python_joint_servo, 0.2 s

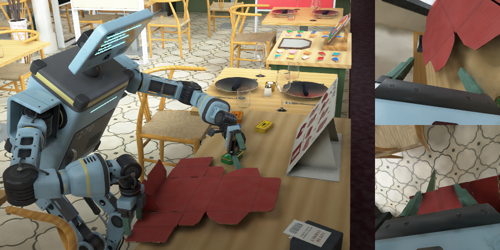R joints 106 60 -82 113 80 -87 44, 473 -301 787, 0 0 -100, -14 99 0, 80. L joints 94 43 -71 87 98 -21 60, 686 124 858, 58 -73 -35, -22 27 -94, 110. Torso joints 332. Base. Camera 1196 -1307 1692, -41 81 -42, 90 44 -4
right.servo_j([1.850, 1.047, -1.436, 1.965, 1.401, -1.525, 0.770])
right.gripper.move(0.080)
left.servo_j([1.649, 0.743, -1.243, 1.511, 1.718, -0.370, 1.042])
left.gripper.move(0.110)
torso.move(0.332)
base.move(0.000, 0.000, 0.000)

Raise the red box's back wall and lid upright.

right.servo_j([1.846, 1.047, -1.438, 1.959, 1.401, -1.520, 0.764])
left.servo_j([1.685, 0.657, -1.279, 1.427, 1.705, -0.359, 1.057])
torso.move(0.333)
